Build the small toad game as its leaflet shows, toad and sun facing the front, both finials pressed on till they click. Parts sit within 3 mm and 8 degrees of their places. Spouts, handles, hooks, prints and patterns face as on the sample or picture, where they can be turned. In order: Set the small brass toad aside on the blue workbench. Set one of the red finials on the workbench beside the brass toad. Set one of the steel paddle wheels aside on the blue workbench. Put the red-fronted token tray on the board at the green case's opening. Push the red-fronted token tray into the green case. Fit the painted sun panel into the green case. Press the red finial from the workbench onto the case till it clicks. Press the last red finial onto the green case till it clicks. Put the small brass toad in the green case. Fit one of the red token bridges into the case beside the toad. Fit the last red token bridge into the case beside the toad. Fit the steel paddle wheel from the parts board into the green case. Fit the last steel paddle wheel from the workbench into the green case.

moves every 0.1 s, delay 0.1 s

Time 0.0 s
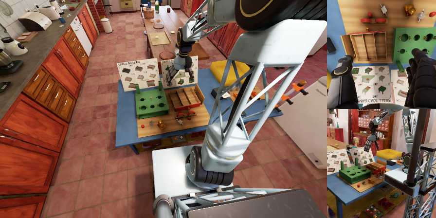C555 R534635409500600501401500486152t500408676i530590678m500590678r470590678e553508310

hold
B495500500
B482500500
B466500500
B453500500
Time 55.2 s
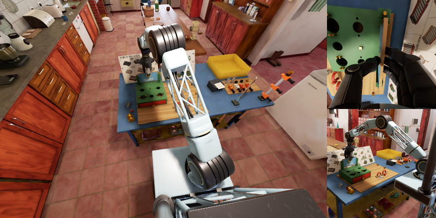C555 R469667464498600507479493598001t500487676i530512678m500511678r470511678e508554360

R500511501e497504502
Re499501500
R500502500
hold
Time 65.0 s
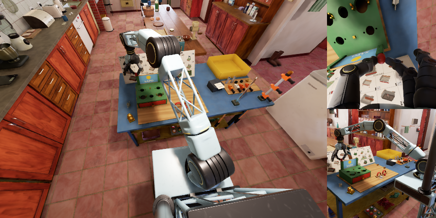C555 R442659459500600500401500515018t500478675i530595676m500519678r470595677e504563365

R500505500
R500500500
hold
hold
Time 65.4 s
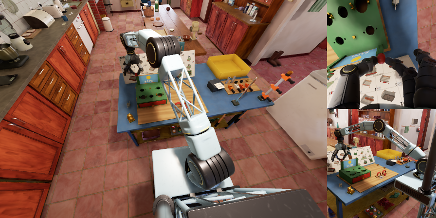C555 R442659459500600500401500515018t500478675i530595676m500519678r470595677e504563365

hold
hold
hold
R500505500t500520492m500469485
R500511500
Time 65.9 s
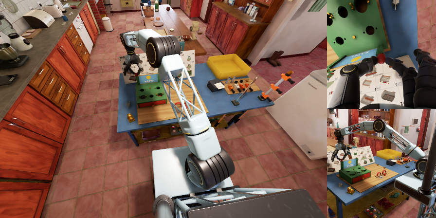C555 R442659459500600500401500515018t500478675i530595676m500519678r470595677e504563365

R500515500
R500518500
R500519500
R500516500
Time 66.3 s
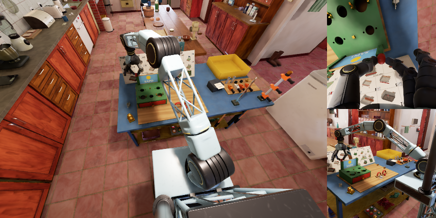C555 R442660460500600501401499515018t500478675i530595676m500520677r470595677e504563366

R499512500
R499507500
R500502500
R500499500
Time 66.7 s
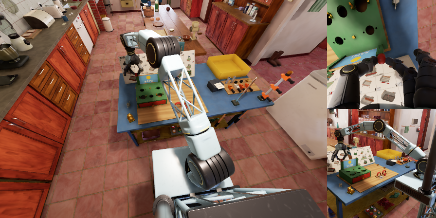C555 R442660460500600501401500515018t500478675i530595676m500520677r470595677e504563365

R500498500
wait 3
Rt500516494m500476490
Rt500505498m500492497
Rt500499500m500501500
hold
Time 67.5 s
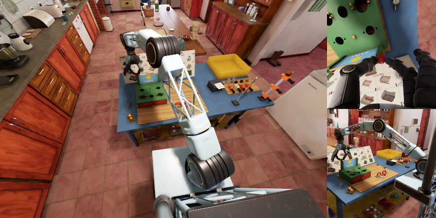C555 R442660459500600500401500515020t500477675i530595676m500520678r470595677e504563365

Rt500499500
Rm500500499
Rt500497500m500502500
Rt500493500i500510495m500507500r500510495
Rt500493500i500519489r500517491
Rt500496500i500520488r500521487
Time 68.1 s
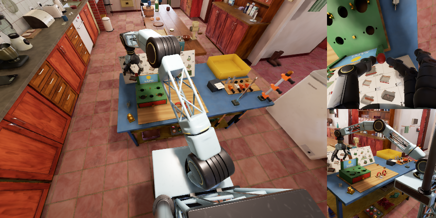C555 R442659459500600500401500515030t500472676i530599674m500525678r470599675e504563365

Ri500519487r500519487
Ri500513491
R500498500i500509493r500509493
R500491500500503500500
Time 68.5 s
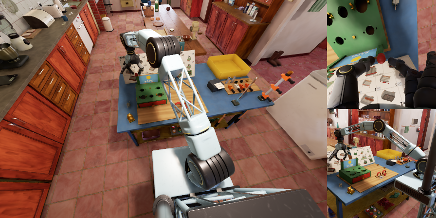C555 R442660459500600500401500515036t500469676i530622659m500528678r470621660e504563365

R502481499500506500500r500503497
R513473493500511500500i500503497
R526472486500516500500
R541484479500522500500r500504497
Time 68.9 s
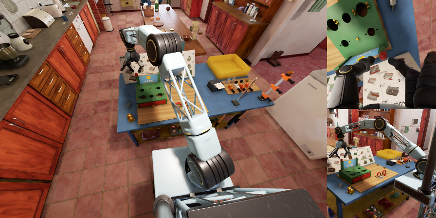C555 R446652458500600500403500526036t500469676i530621660m500528678r470622660e506559362

R550501475500527500500
R555513473499531500500r500502498
R556517471499533500500r500501499
R557518471500536500500
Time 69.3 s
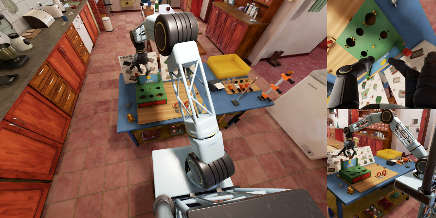C555 R466652448500600500421499561036t500469676i530622660m500528678r470625657e515542353

R556518471500537500500
R554517472499538500500
R554518473499539500500
R553518473499540499500
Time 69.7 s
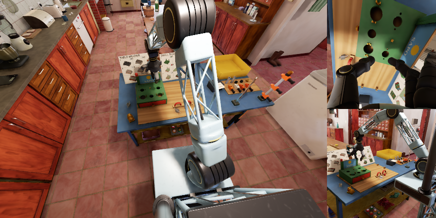C555 R488660436499600501464499593036t500469676i530622660m500528678r470625657e522531343

R552517473500540499500
R552517473500539499500
R553517473499539499500
R554518473499539500500
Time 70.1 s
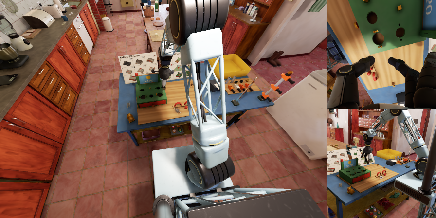C555 R510667425500600501520499598036t500469676i530622660m500528678r470625657e525525337

R554518473500539500500
R555518472500538499500
R555518471499536499500
R554520472499534500500
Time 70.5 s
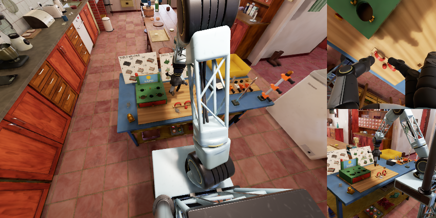C555 R533675414500600501569500573036t500469676i530622660m500528678r470625657e529522334

R553523473500532500500
R547529476500528499500
R539535480500524499500
R525535487500518499500
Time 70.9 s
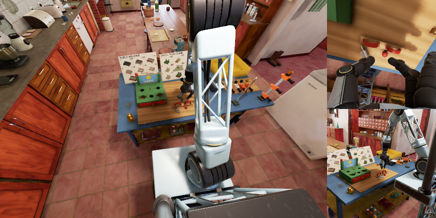C555 R553685404500600500593500537036t500469676i530622660m500528678r470625657e533523336

R513530494500512499500
R503521498500507499500
R499514500500504500500
R499508501
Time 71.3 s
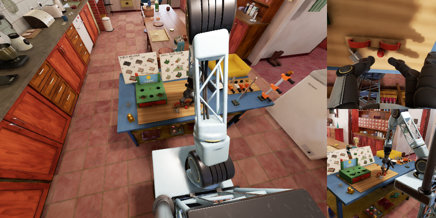C555 R558697401500600500598500521036t500469676i530622660m500528678r470625657e535528344

R500504501500501500500
R499502500
hold
hold
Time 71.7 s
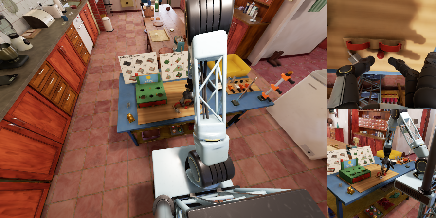C555 R558698401500600500598500520036t500469676i530622660m500528678r470625657e535530346

hold
R499507499
R498515498
R499519498
R500517500
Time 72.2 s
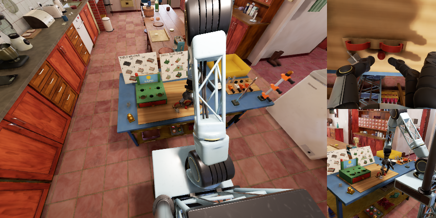C555 R557701401500600500598500520036t500469676i530622660m500528678r470625657e535531348

R500511500
hold
hold
hold
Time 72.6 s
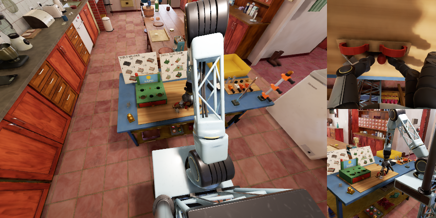C555 R557706400500600500598500520036t500469676i530622660m500528678r470625657e536534351

hold
Rt500501500i500503497m500499500
Rt500504500m500496500
hold
Rt500504500i500503497m500496500
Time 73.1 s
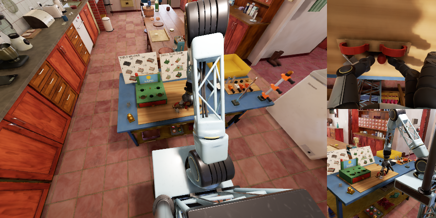C555 R557706400500600500598500520034t500470676i530622660m500527678r470625657e536534351

Rt500504500m500496500
Rt500504500m500496500
Rt500504500m500496500
Rt500504500m500496500
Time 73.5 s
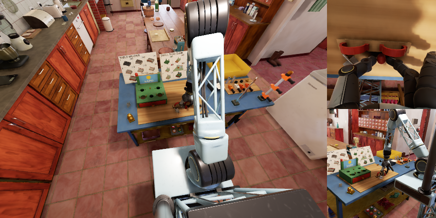C555 R557706400500600500598500520024t500475676i530621661m500523678r470625657e536534351

Rt500503499m500495498r500499501
Rt500509496i500500499m500484494r500494505
Rt500516494i500497503m500474489r500493506
Rt500518493i500494505m500473488r500493506
R500498500t500518493i500494505m500473488r500492506
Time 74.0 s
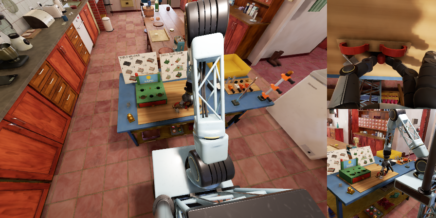C555 R557706400500600500598500520019t500477675i530617664m500520677r470620661e536534351

R500490500i500493505r500492506
R499480501t500518493i500494504r500492506
R494467506501499500500i500496503r500492505
R487459514500497500500i500495503r500492505
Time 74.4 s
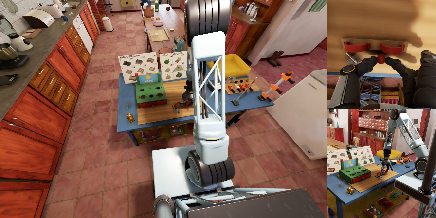C555 R557701401500600500598500520019t500477675i530610669m500520677r470611668e535532348

R477457526500492500500r500493504
R468462535500487500500i500498501r500492504
R462468542500482500500i500497501
R460471544499480500500i500496502r500494503
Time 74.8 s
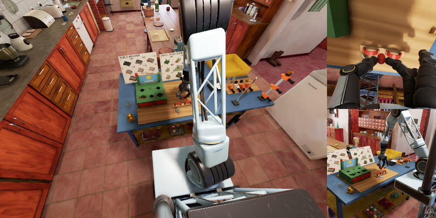C555 R547684412500600501595500532019t500477675i530606671m500520677r470601673e530526339

R460473545499478500500i500496502r500494502e486508506
R460474545500477500500i500495503
R460474544500476500500
R460473544501475501500
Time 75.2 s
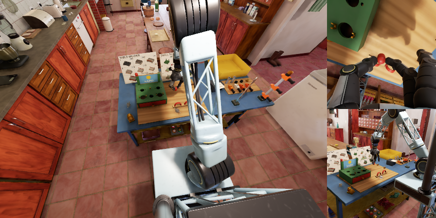C555 R530673430500600500580500560019t500478675i530600674m500520677r470594676e524529341

R460473545501476501500
R461474544500477501500
R460474545500478500500
R460474544500479500500
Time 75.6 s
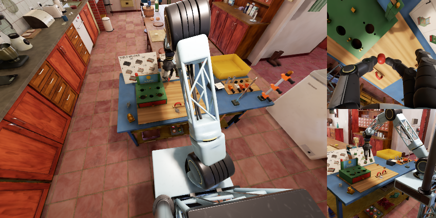C555 R514662448500600500555500584019t500478675i530598675m500520677r470594676e522534347

R461476543501483501500
R464481541501486501500
R471491533501491501500
R479501523500496500500
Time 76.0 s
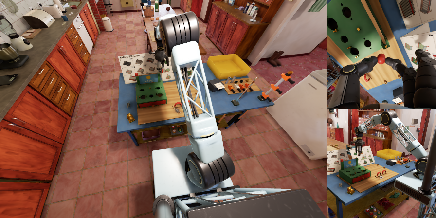C555 R498653466500600500533500594019t500478675i530598675m500520677r470594676e518544356

R489507511
R496509504
R500508500501500501500
R501505499
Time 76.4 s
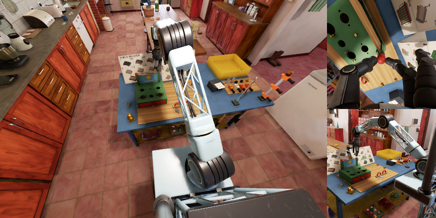C555 R494655470500600500532500595019t500478675i530598675m500520677r470594676e516552362

hold
hold
R500500500
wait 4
R500499499
R500501499
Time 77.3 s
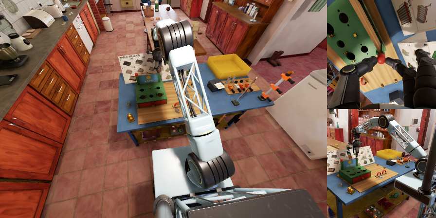C555 R494656470500600500532500595019t500478675i530598675m500520677r470594676e516551361

R500503499
R500506499
R500506500
R500506500
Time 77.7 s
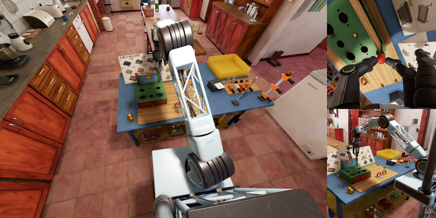C555 R494658469500600500532500595019t500478675i530598675m500520677r470594676e516551361

R501506500
R501506499
R500504500
R500500500
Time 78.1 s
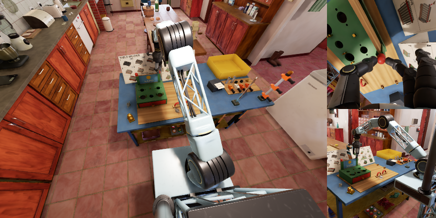C555 R494660469499600500532500595019t500478675i530598675m500520677r470594676e516552362

hold
hold
hold
hold
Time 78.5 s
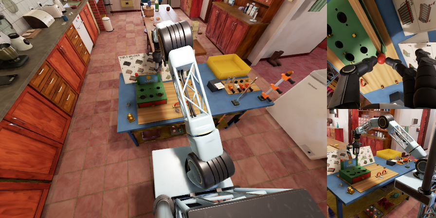C555 R494660469500600500532500595019t500478675i530598675m500520677r470594676e516552362

hold
R500505500
R500511500t500520492m500471487
R500515500
R500518500
R500518500
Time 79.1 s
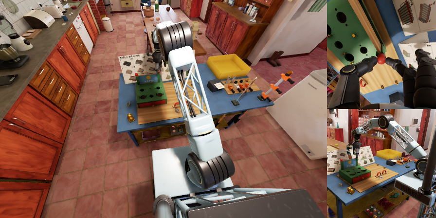C555 R494660470499600501532499595018t500478675i530598675m500520677r470594676e515552363

R500517500
R500512500
R500507500
R500502500
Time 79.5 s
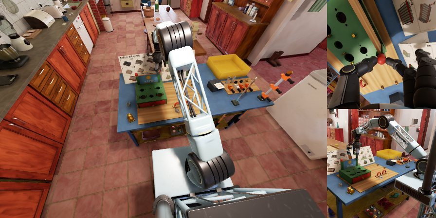C555 R494660470499600501532499595018t500478675i530598675m500520677r470594676e515552363

R500499500
R500498500
hold
hold
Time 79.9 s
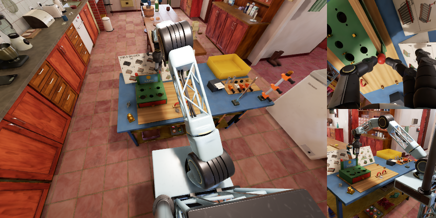C555 R494660469500600500532500595018t500478675i530598675m500520677r470594676e516552362

hold
Rt500515495m500477491
Rt500505498m500492497
Rt500499500m500501500
hold
Rt500499500
Rm500500499
Rt500497500i500503498m500503500r500504498
Rt500492500i500511494m500508500r500512494
Rt500488500i500515491m500511501r500516491
Rt500487500i500514490m500512500r500521488
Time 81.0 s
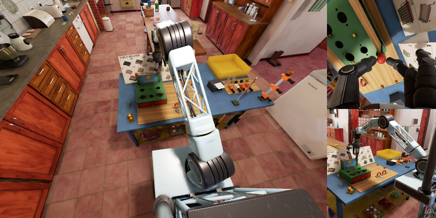C555 R494660469500600500532500595028t500473676i530602674m500524677r470598674e516552362

Rt500490500i500509493m500510500r500514491
Ri500510492m500506500r500511492
Ri500510492r500508494
hold
